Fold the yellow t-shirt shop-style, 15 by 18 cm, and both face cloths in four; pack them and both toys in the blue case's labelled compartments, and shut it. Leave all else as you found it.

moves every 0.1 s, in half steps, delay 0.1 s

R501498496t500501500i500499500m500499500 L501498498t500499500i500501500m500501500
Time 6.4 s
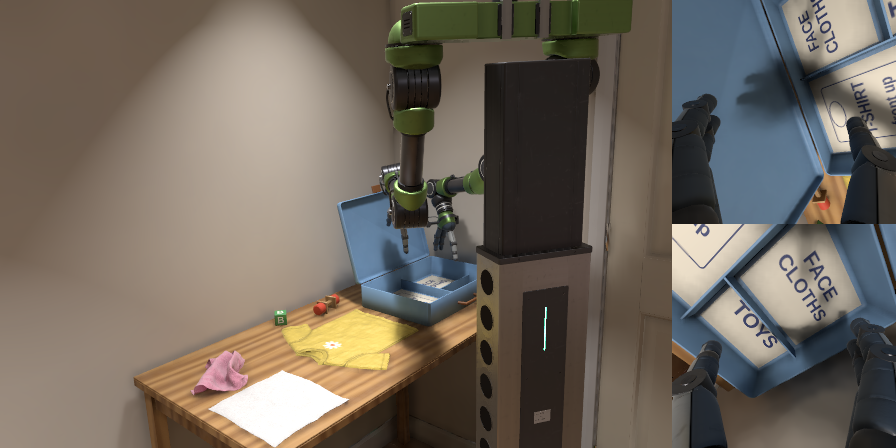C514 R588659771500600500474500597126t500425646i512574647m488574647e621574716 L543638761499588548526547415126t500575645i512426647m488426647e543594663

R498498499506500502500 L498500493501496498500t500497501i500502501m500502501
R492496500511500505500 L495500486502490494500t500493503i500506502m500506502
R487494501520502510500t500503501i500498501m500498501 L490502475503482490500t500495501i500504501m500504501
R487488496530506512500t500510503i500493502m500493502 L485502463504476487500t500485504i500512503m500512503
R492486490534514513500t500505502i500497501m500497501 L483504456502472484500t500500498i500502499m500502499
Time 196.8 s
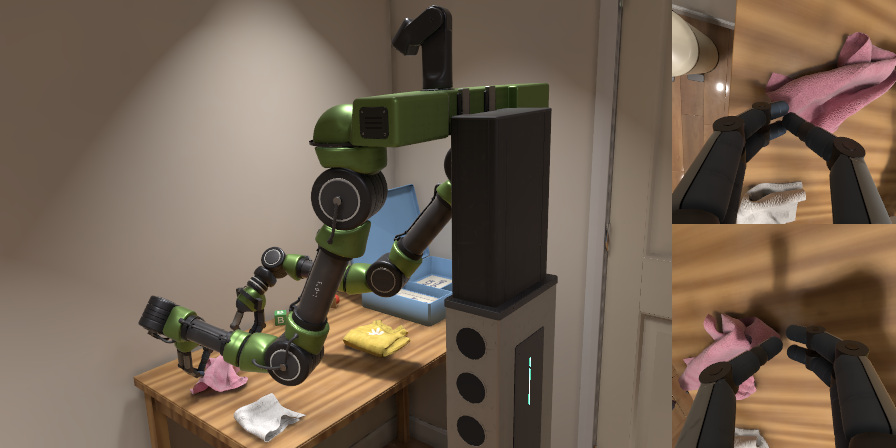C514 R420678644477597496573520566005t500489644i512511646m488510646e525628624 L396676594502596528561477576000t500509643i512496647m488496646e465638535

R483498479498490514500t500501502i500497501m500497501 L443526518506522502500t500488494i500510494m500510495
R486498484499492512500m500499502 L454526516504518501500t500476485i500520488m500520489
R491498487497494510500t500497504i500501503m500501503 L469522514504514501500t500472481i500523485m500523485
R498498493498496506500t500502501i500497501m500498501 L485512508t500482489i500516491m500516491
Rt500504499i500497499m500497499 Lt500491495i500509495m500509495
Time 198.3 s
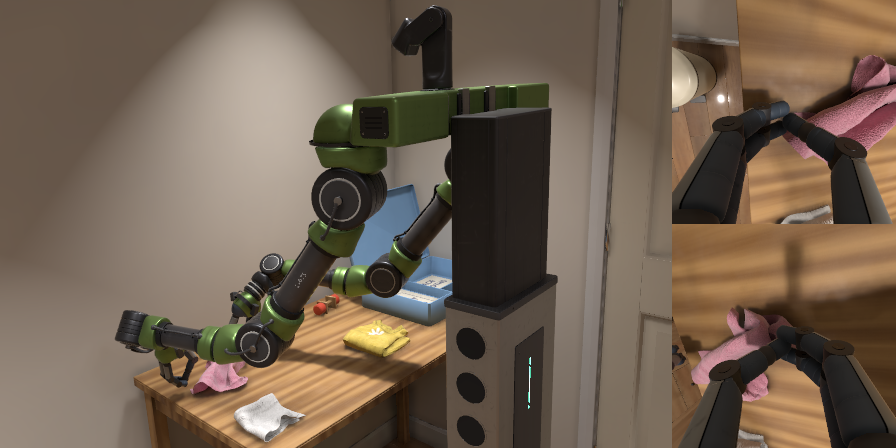C514 R415681639470595493567526570000t500498642i512502645m488501645e524628623 L386685597505595531570475567000t500503639i512500644m488500644e452631539

R496526493m500503501 L509520507t500483490i500516491m500516491
R501528496 L509520507t500491495i500509495m500509495
R502528499t500509495i500492496m500492495 L511518507t500497499i500504498m500504498
R504530501t500520487i500483490m500483489 L514518508t500502502i500500501m500500501
R505530504t500524483i500479487m500479487 L517514507t500508504i500495503m500495503
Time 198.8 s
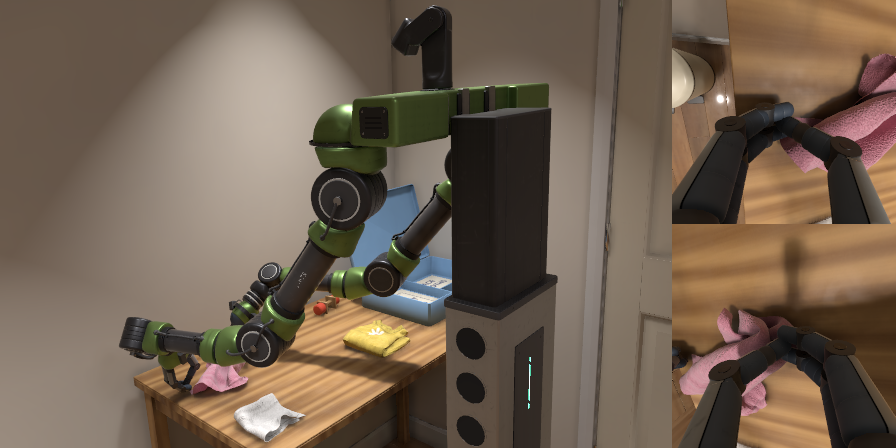C514 R414687638470595493567526570000t500500640i512501644m488500644e523627623 L387689599505595531570475567000t500501639i512500644m488500644e453631540

R505526504 L517512507t500508504i500495503m500495503
R505518504t500521485 L513506506i500497501m500497501
L510504503t500493497i500508496m500508496
Ri500481489m500481489 Lt500480488i500519488m500517490
Lt500475483i500523485m500521486
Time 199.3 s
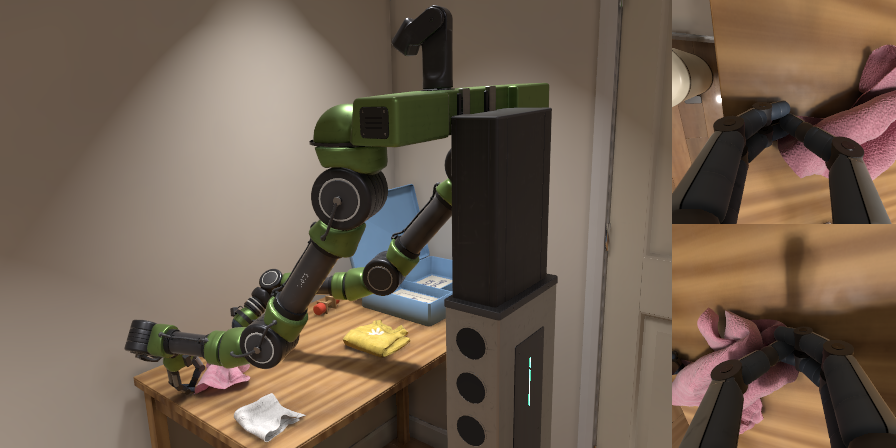C514 R414691639470595493567526570000t500502640i512499643m488498643e522626624 L390691600505595531570475567000t500502640i512499645m488501644e455632540

Lt500478485m500520487
Lt500479487i500520488m500519488
Lt500480487
hold
R504498499
L504496501t500480487m500519488
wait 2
Lt500480487
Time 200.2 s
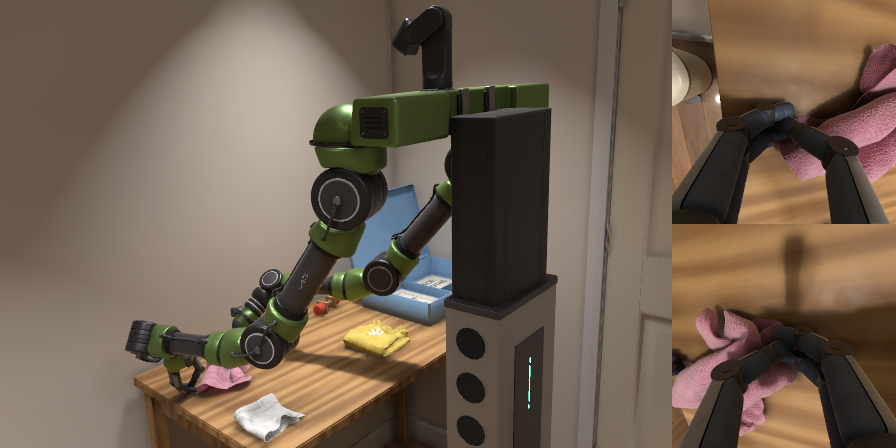C514 R415691639470595493567526570000t500502640i512499643m488498643e523627623 L390691600505595531570475567000t500499639i512501644m488502643e455632540

hold
Li500520488
R504500501
L502500501
R505500504
R510500509 L502500501
R515500514
R521500522
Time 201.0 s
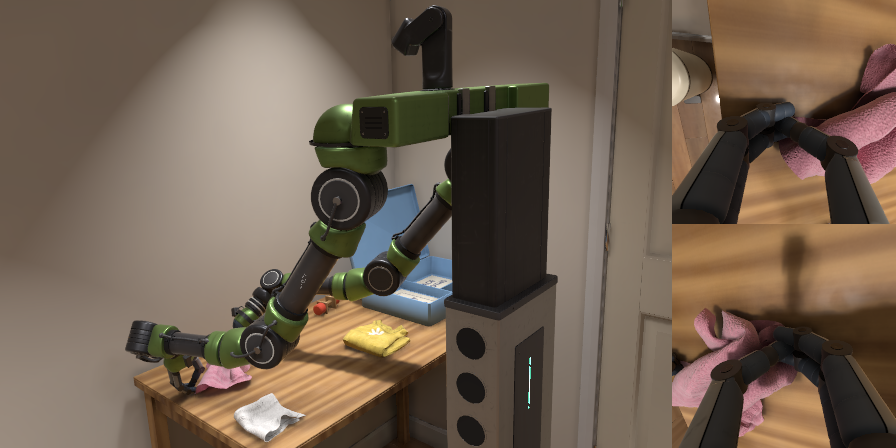C514 R416692640470595493567526570000t500502640i512499643m488497643e523627624 L390691600505595531570475567000t500499639i512502644m488502643e455632540

R522498527
R523498529
R523500529
R526500528
R525498530
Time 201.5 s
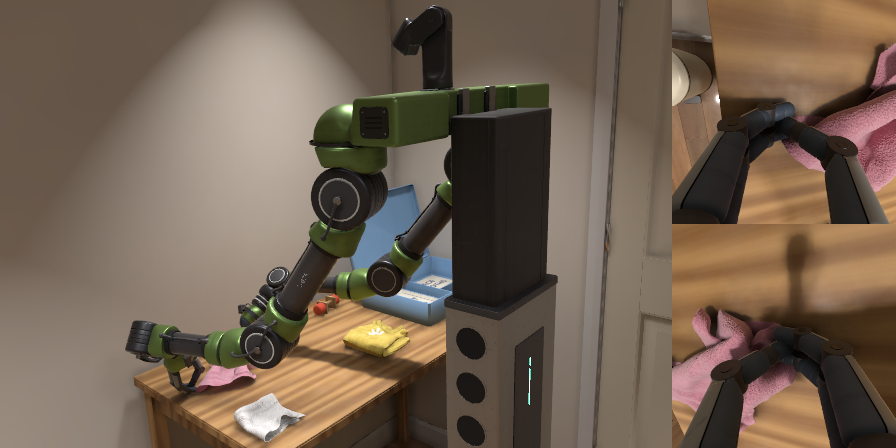C514 R420692646470595493567526570000t500502640i512499643m488497643e526628626 L390691600505595531570475567000t500499639i512502644m488502643e455632540

R525498530
R523498529t500521485
R523498529
R524498527
R526500528
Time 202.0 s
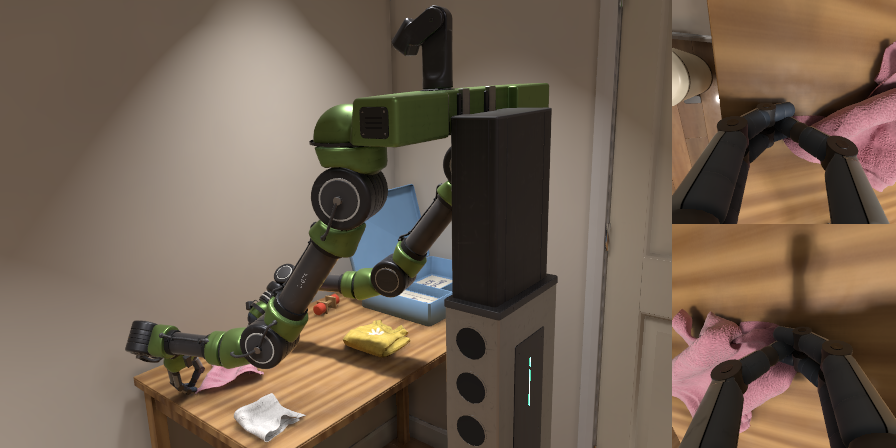C514 R425691652470595493567527570000t500502640i512499643m488497643e529629628 L390691600505595531570475567000t500499639i512502644m488502643e455632540

R526500528
R526500528
R525498530
R523498529
R523498529
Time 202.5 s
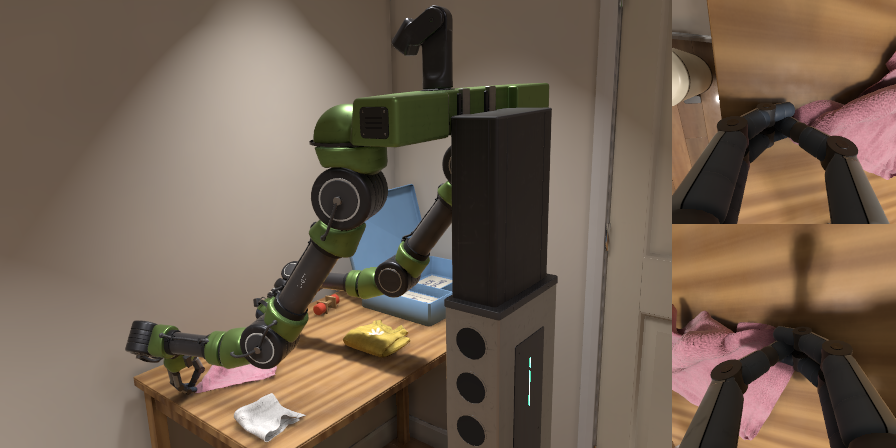C514 R430692658470595493567527570000t500502640i512499643m488496643e532630630 L390691600505595531570475567000t500499639i512502644m488503643e455632540

R523500529
R522500527
R518500519
R513498512
hold
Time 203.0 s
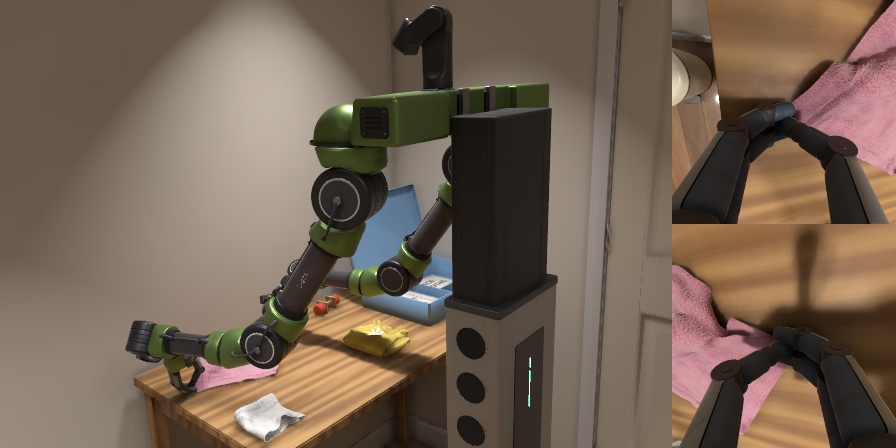C514 R433692663470595493567527570000t500502640i512499643m488496642e533631631 L390691600505595531570475567000t500499639i512502644m488503643e455632540

hold
R502498501
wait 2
Rt500519488i500484491m500486491
R502496499t500514492i500489494m500490494
R501490498t500508495i500493496m500495497
R498482493t500503499i500498499m500499500
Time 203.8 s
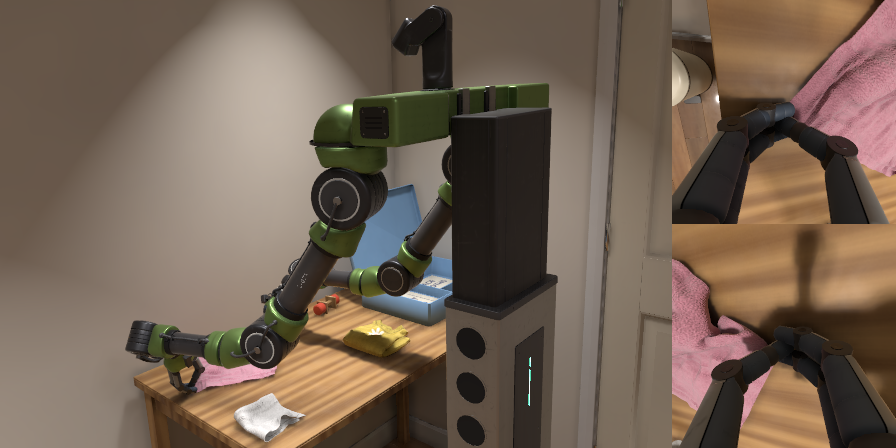C514 R434691664470595493567526570000t500501640i512500644m488497643e533631631 L390691600505595531570475567000t500499639i512502644m488503643e455632540

R490484483t500497501i500502501m500504502
R484490475t500493503i500505502m500506503
R486506475m500506502
R492514485m500504502
R502514494t500507496i500493496m500494496 L509498498
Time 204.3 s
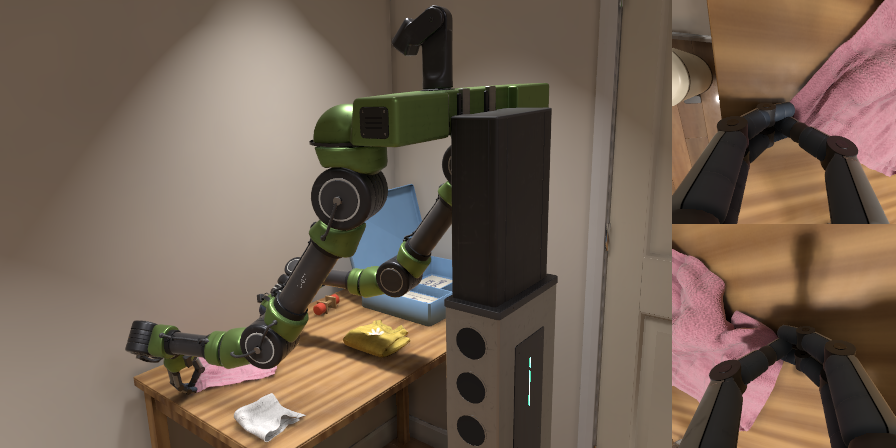C514 R431691660470595493567526570000t500499641i512503645m488500645e532631630 L390691600505595531570475567000t500499639i512502644m488503643e455632540

R506506500t500518488i500483490m500485490 L515498498
R512504503t500523484i500479487m500481488 L522498496
R512500503t500521485 L524498494
R513498506 L528498495
R515498506 L530498496
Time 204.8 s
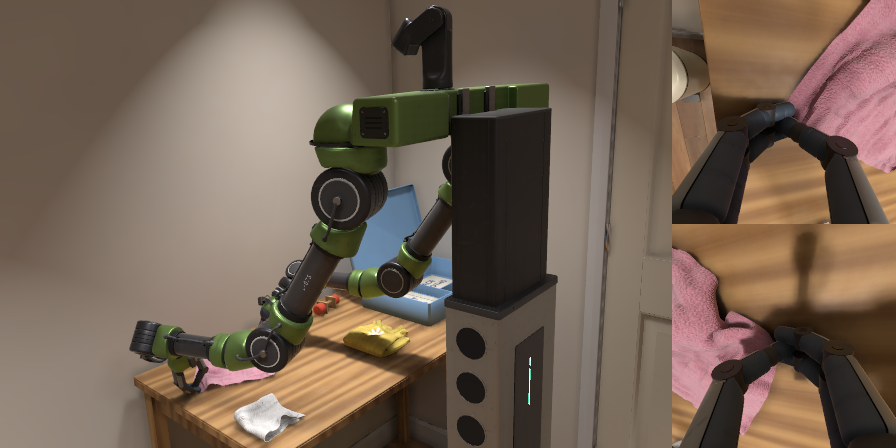C514 R432692660470595493567526570000t500502639i512499643m488497642e533631630 L393691599505595531570475567000t500499639i512502644m488503643e459634538

R516498509t500520486i500481489m500483490 L535500495
R519500507 L535498493
R519498507 L539500494
R519498507 L541498495
R518498509 L543500493
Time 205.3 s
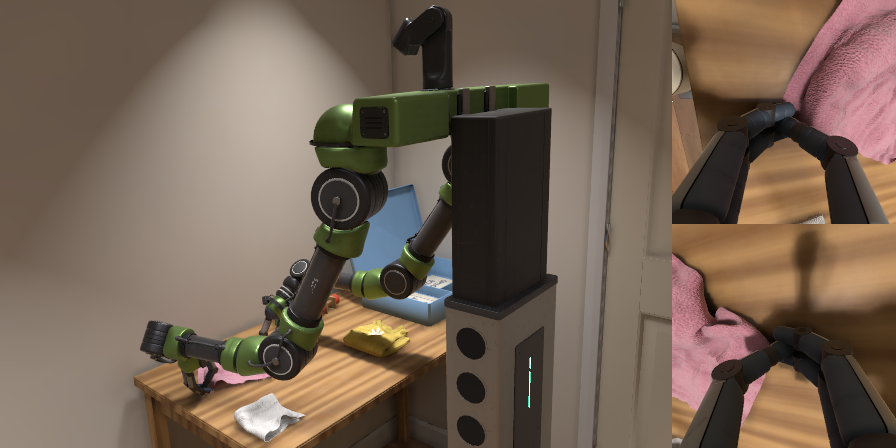C514 R436692662470595493567526570000t500502640i512499643m488497643e536632630 L401691598505595531570475567000t500499639i512502644m488503643e466638536

R518498509t500518488i500484491m500485491 L545500494
R519500507t500513492i500489494m500490494 L545498494
R519498507t500508495i500493496m500494497 L547498494
R521498508t500502499i500498499m500499500 L548498492
R521498508t500496501i500502501m500504502 L547498494
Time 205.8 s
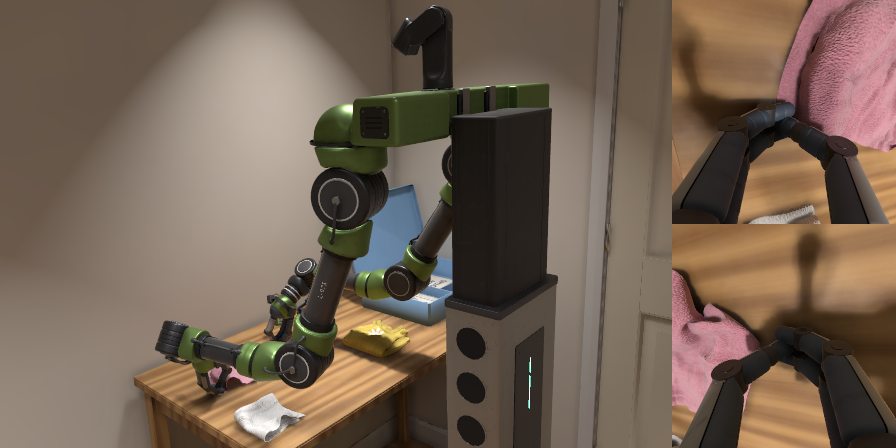C514 R439692664470595493567526570000t500501640i512500644m488498643e538634630 L410691597505595530570475567000t500499639i512502644m488503643e475642533

R519498507t500492503i500505502m500506503 L547500494
R519500505i500505502m500506503 L547500496
R519500505m500506503 L545500496
R519500505t500494502m500507503 L545498496
R517500507t500493502i500505502 L541498495
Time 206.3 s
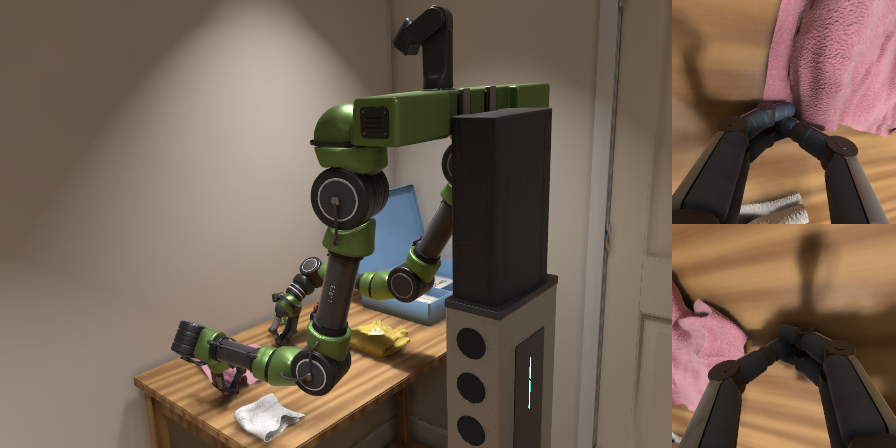C514 R443691665470595493567527570000t500499641i512502645m488499644e540635629 L420691596505595530570475567000t500499639i512502644m488503643e483644530

R515500506 L538498496
R513500506m500508503 L536500496
R513500504t500493502 L534498497
R512500503 L532498498
R512500501m500509503 L527498499
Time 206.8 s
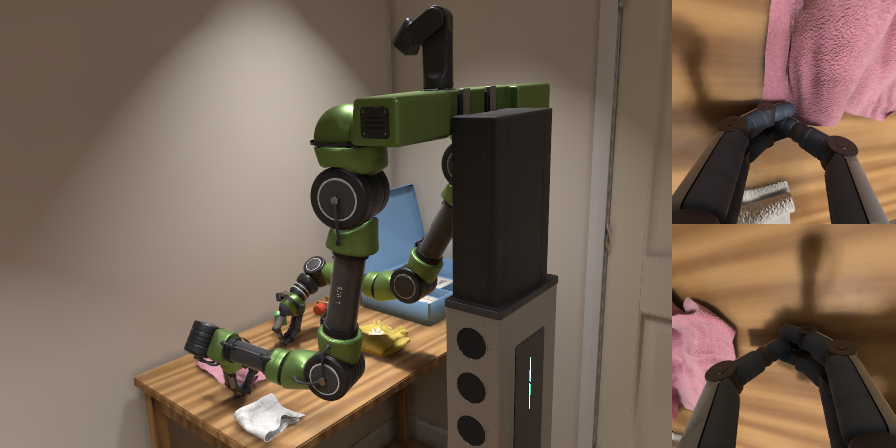C514 R445691666470595493567527570000t500497640i512505646m488499644e542636629 L427691595505595531570475567000t500499639i512502644m488503643e490645527

R510500501i500502501 L523500498
R510500501t500493503m500509504 L519500497
L513498497
R504500501
Rt500494502
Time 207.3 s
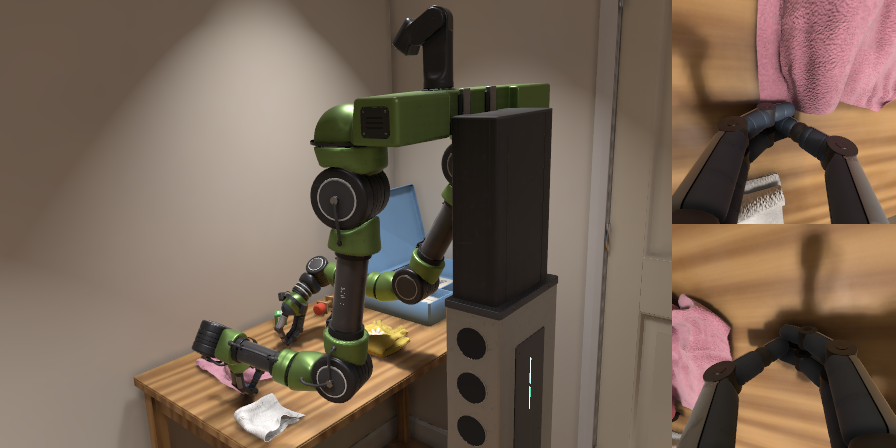C514 R447691667470595493567527570000t500495640i512505646m488499644e543636629 L431691595505595531570475567000t500499639i512502644m488503643e492646526

Ri500501501 L502500501
Ri500501500
Ri500500499
hold
Ri500499500
Rm500508503
L500500500
Ri500499500
Rt500512494i500489495m500498499
Rt500523486i500480489m500488493
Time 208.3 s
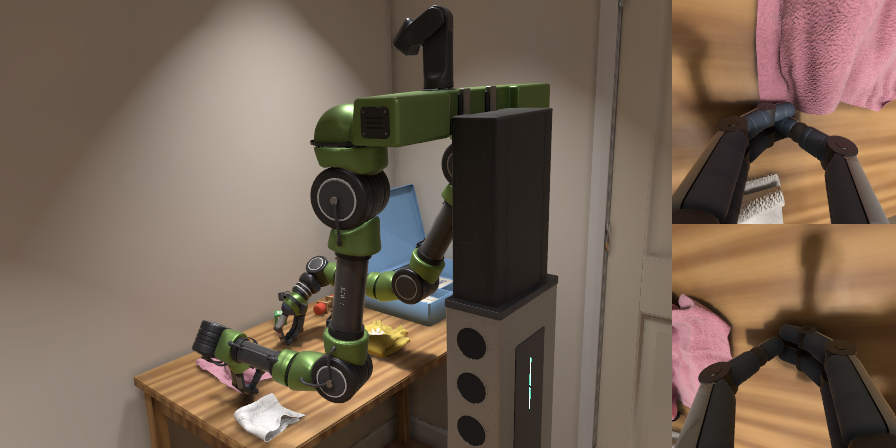C514 R447691667470595493567527570000t500491642i512504646m488500644e543636629 L431692595505595531570475567000t500499639i512502644m488503643e492646526

Rt500526481i500478486m500484489
R496494501t500517489i500486491m500489493 L501496498
R485482500t500508495i500492495m500495497 L497490495
R471468500t500483507i500508505m500511507 L491484493
R459458499t500483506m500511506 L487480494
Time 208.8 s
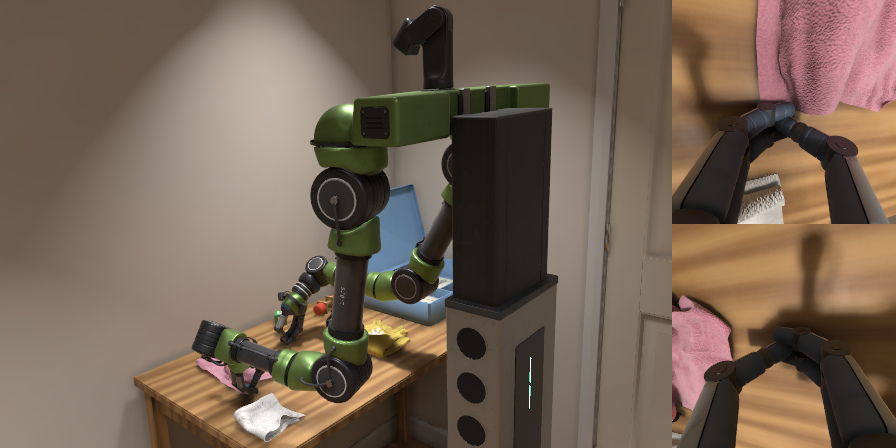C514 R446690667470595493567526570000t500499637i512498643m488499643e541635630 L430691595505595530570475567000t500499639i512502644m488503643e492646526

R451454499t500484505 L485480496
R445460495t500490502m500503501 L484482500
R444472493t500494502i500501500 L483486502
R441484488t500492501i500499499m500498499 L484490506
R438492485t500508496i500489494m500488494 L483494508
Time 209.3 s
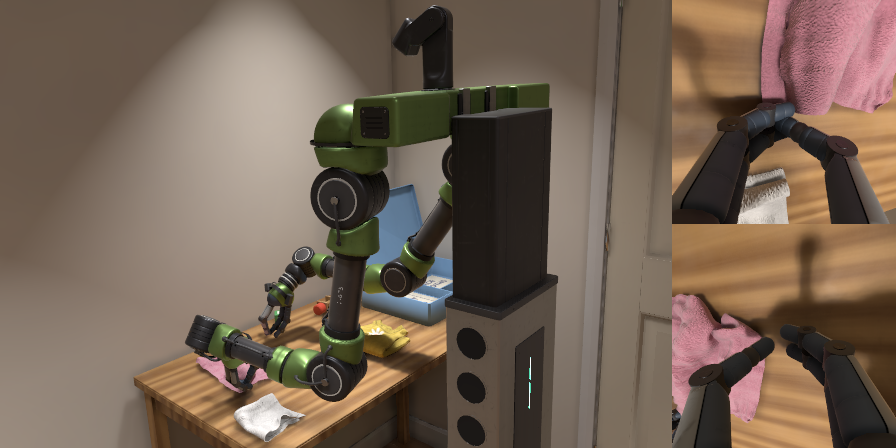C514 R434683666470595493567526570010t500480644i512505647m488509648e532630633 L427687595505595531570475567000t500499639i512502644m488503643e489645528

R432498483t500522489i500480489m500478488 L482498512
R431500479t500530484i500476485m500474484 L481500516
R432502475t500521488i500483489m500482489 L481502516t500482489i500518489m500517490
R439504473t500511495i500490494m500491495 L486502515t500488493i500513493m500512494
R452506472t500504499i500495497m500496498 L489504511t500493496i500508495m500507496
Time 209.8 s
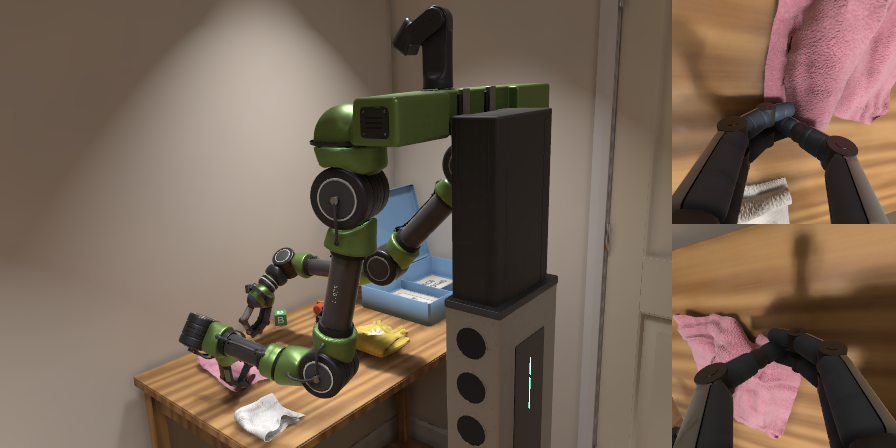C514 R419683662470595493567526570000t500493637i512493641m488494641e520621635 L422687597505595531570475567000t500499640i512502644m488502643e484644530

R469518471t500498502i500500501m500500501 L495510509t500499499i500503498m500503499
R485536471t500493503i500504502m500504502 L498516508t500504502i500499501m500498501
R497546474t500488505i500508504m500508504 L502520507t500508503i500496502m500495502
R505542481t500488505i500509504m500508504 L503518505t500508503
R507526489t500491503i500506503 L503512503t500495497i500508496m500507496
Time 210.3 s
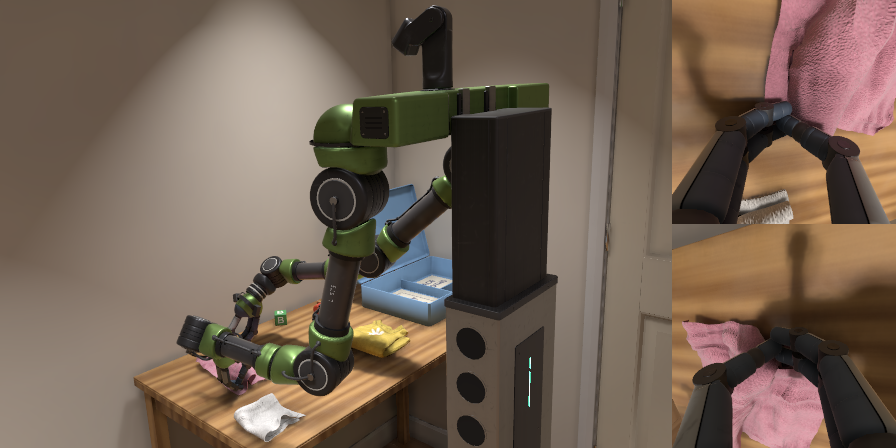C514 R413689656470595493567526570000t500484642i512499644m488500644e516617634 L421690599505595531570475567000t500502641i512498646m488499645e483644531

R508512494t500510496i500491496m500492496 Lt500483489i500517489m500516490
Rt500525487i500480488m500483490 L504506501t500478485i500521486m500520488
Rt500529484i500476485m500481488 Li500520487
Rt500521488i500483488
Rt500518491i500485490m500486491
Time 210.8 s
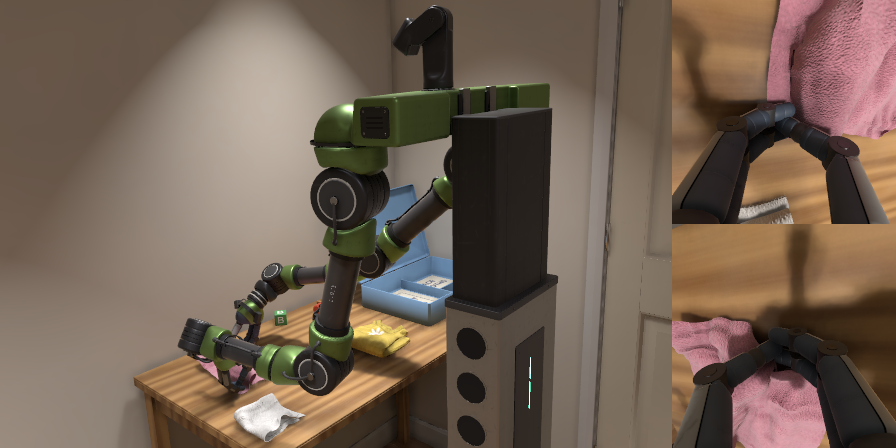C514 R414692655470595493567526570000t500492638i512493641m488494641e516618633 L421692600505595530570475567000t500499639i512502643m488503642e483644531

Lt500480487
Ri500485491 Lm500518489
Rt500517491m500486491
Ri500484490m500485491
Rt500518491 Li500519488
Ri500484489m500484491
Ri500483489m500484490
R504500501t500519490
L501500496
Rm500483489 L498500491
Rt500493506i500507504m500507505 L497500482
L494500476m500516490
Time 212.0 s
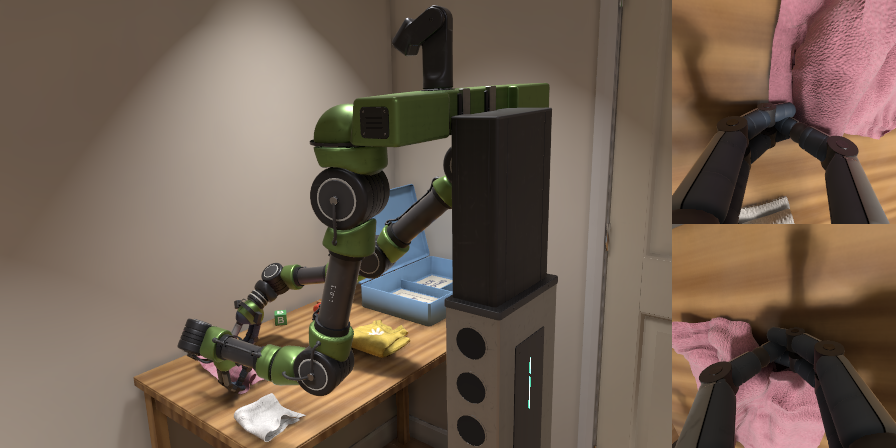C514 R414692656470595493567526570000t500493640i512493643m488493642e516618634 L421692599505595531570475567000t500498639i512502643m488505642e483644531

Rt500496505 L493500471
Rt500499502 L492500469
Rt500502502 L492500469
Rt500502501 L492498469
Rt500503501 L492498469
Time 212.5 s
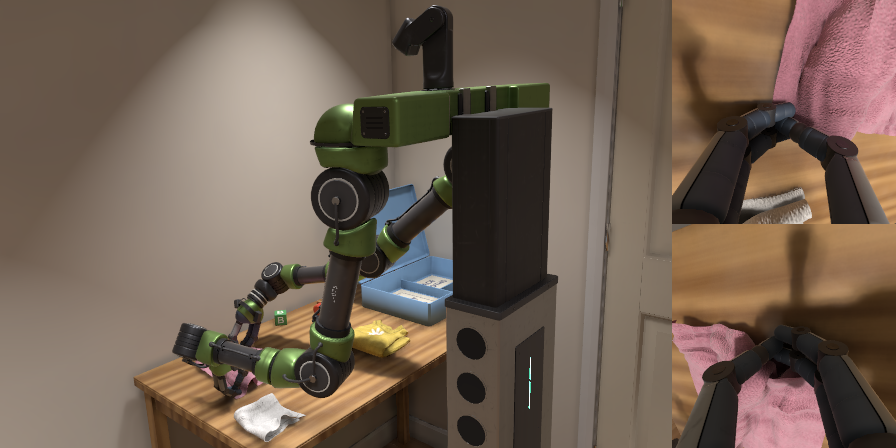C514 R414691656470595493567527570000t500491645i512500646m488495644e516617634 L419692593505595531570475567000t500498639i512502643m488506642e483644529

Rt500504500 L492500469
Rt500504500 L492500469
Rt500505500 L491500471
Rt500505500 L491498471
Rt500505499i500498499m500503501 L492500469
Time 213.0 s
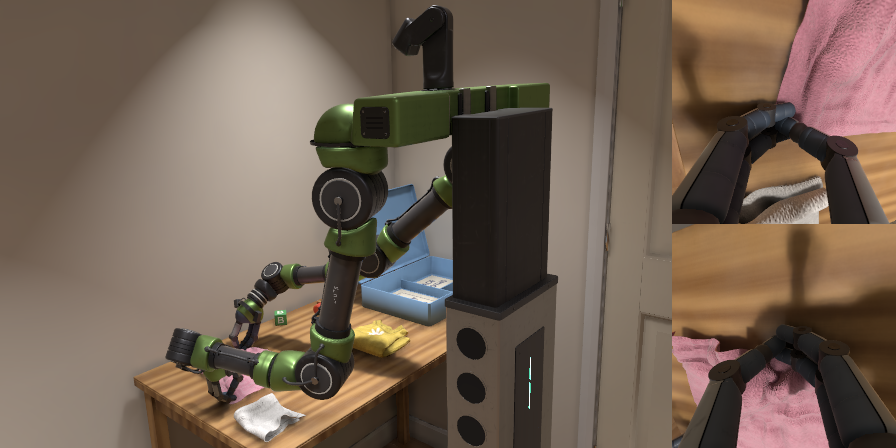C514 R414691656469595493567527570000t500494646i512501647m488496645e516617634 L417692586505595531570475566000t500498639i512502643m488506642e483644528

Rt500515491i500487493m500493496 L492500469
Rt500526482i500478487m500483490 L492500469
Rt500532476i500473482m500478486 L492498469
Rt500529478i500474483 L492498469
Rt500526482i500477485 L493498473
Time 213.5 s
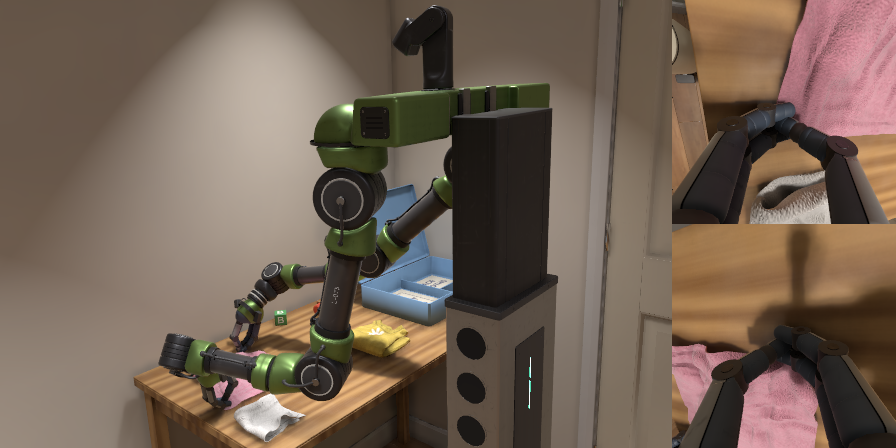C514 R414692656470595493567527570000t500503640i512494643m488492642e516618634 L415692579505595531570475567000t500498639i512502643m488506642e483644527

Rt500518486i500484489m500485490 L496498478
Rt500517488i500486491m500486491 L497498487
hold
L501500498
Ri500485490
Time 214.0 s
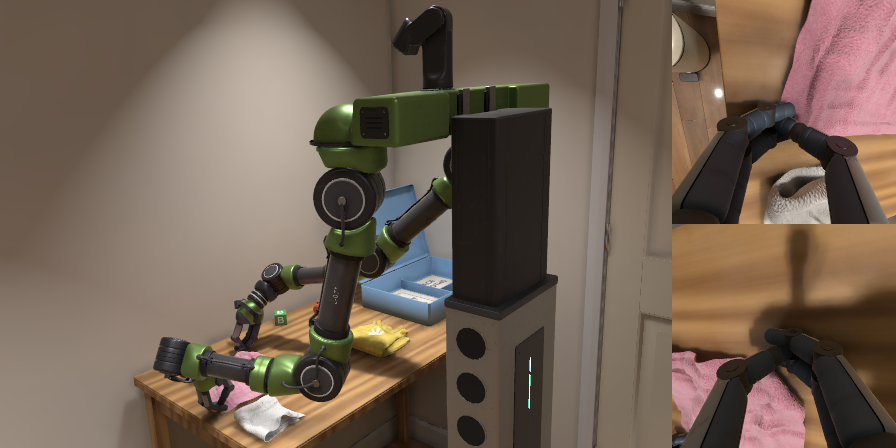C514 R414692656470595493567526570000t500507638i512490641m488489641e516618634 L414692576505595531570475567000t500498639i512502643m488506641e483644526

hold
Rt500488508i500514506m500515506
Rt500488507
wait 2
Ri500509504m500509504
Rt500488504
Rm500510505
hold
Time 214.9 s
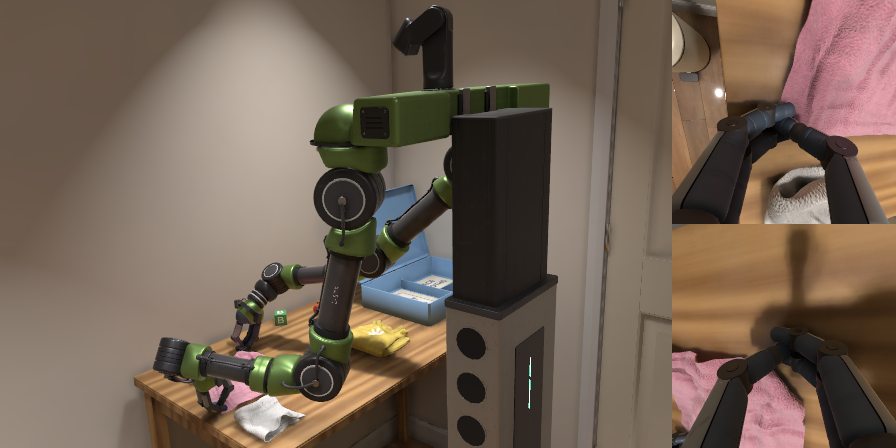C514 R414692656470595493567526570000t500505639i512495643m488494643e516618634 L414692576505595531570475567000t500498639i512502643m488506641e482644526

Ri500510505m500510505
Rt500489504
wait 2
Rt500490504m500511506
hold
Rt500491504i500510505m500511505
R502490499t500497502i500506503m500507503 L502488499
R502478499t500501500i500503501m500503501 L502470499
R502460499501504498500t500499501i500504502m500505502 L502452501498494499500t500485490i500515490m500511493
R504446499499510498500t500494503i500507503m500508503 L501440504496484499500t500495498i500505497m500501499
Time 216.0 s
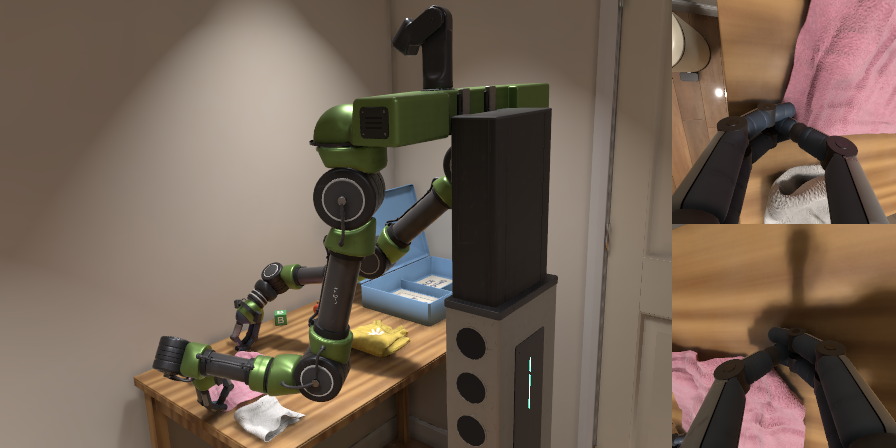C514 R414690656470595493567526570000t500505639i512494643m488493642e517619633 L414689575505595530570475567000t500498639i512502643m488506641e483644526

R507440498499518496500t500483506i500518505m500518505 L498434508495474496500t500514505i500487502m500483504
R509438496500522494500t500479506i500518504m500518505 L493434511495468496500t500518507i500485503m500481505
R514440495498524493500t500481506i500519505m500519505 L486436515495468496500t500518506i500485503m500481505
R518442495498526493500t500476507i500523506m500520506 L481438518493468496500t500520506i500486502m500481504
R522446494498526493500t500479507i500522507m500522507 L475442524493468496500m500487502
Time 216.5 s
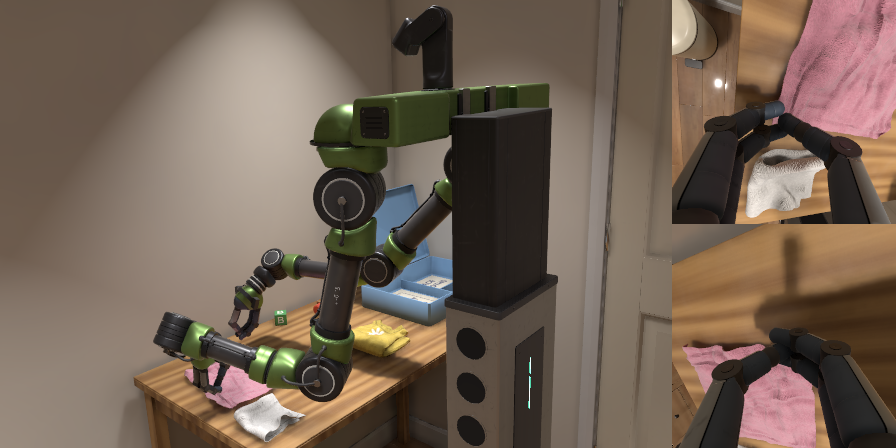C514 R416678655473596496577524559000t500504638i512495640m488494640e522625629 L412676577502596527555476580006t500512644i512487646m488490646e482644526

R527448493498526491500t500473507i500522507m500526508 L471446529493466496500t500510501i500491500m500489501
R529450491498526491500t500477507i500523508m500524508 L466452534493466496500i500493500
R534454489498526491500t500472507i500527508 L461456537492466498500t500509500i500491500m500491500
R537458487500526494500t500476508i500526509m500526509 L453462541492466498500i500493500m500493500
R541462486500526494500t500471507i500528509m500528509 L450470544492468498500t500509500i500492500m500491500
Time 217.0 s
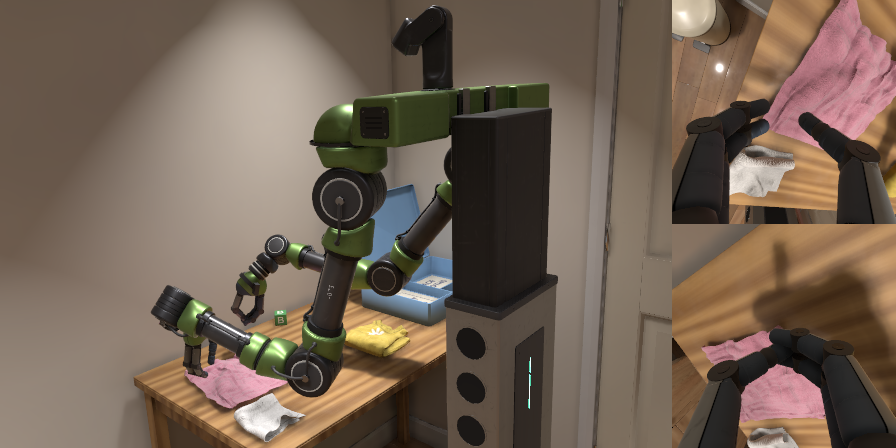C514 R422667653479598500588520543000t500498638i512500641m488497640e528629625 L404666584499598521533480592034t500526646i512475647m488475647e476642530

R539468488500524494500t500486503m500517504 L453478543495470496500t500506500i500494500
R534476491498518493500t500488501i500513501m500515501 L461486535496476499500t500510500i500490500m500490500
R524486494499512496500t500484501i500518500m500519500 L475492524498484499500
hold
Rm500510499
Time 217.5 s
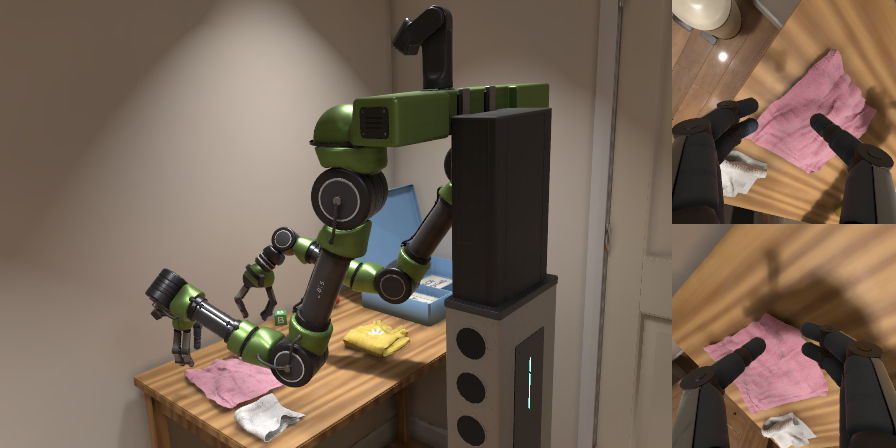C514 R428662652482598502594516529049t500466645i512532648m488532648e531633622 L395662592497598517515483598057t500538646i512464647m488464647e469640534

Ri500504499
hold
Ri500501499 Li500499500m500499500
R501500498500498500500 L507500496499504502500
R497502495501494498500t500499501 L515500490499508502500
R492506490501490496500t500498501i500502500m500502500 L526502482497514503500t500502500i500498500m500498500
